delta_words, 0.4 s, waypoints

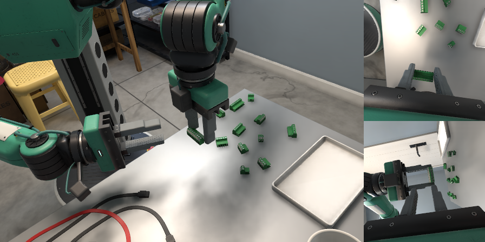R -92 355 392, 98 0 18, 0 100 1, 29. L -6 369 403, 0 100 1, 59 1 -81, 40. Camera 473, -8 64 76, 99 12 0

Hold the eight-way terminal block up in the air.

R near 1 L left 26 up 14 near 4 cw 27 close 10
